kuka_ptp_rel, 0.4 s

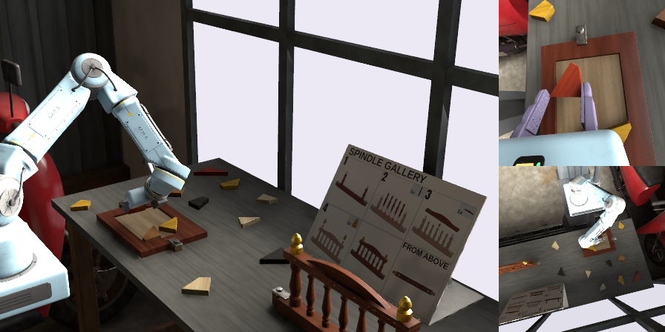R joints -30 57 -50 120 -63 -108 -135, 482 89 71, -7 73 -68, 100 9 0, 51. Torso joints 536. Base. Camera -261 -1470 842, 54 76 -36, 81 -58 -1

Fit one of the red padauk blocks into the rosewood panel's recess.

PTP_REL {A1 -5.68, A2 4.35, A3 -0.53, A4 -9.17, A5 -10.12, A6 -7.00, A7 -7.01}
GRIP(45.0)
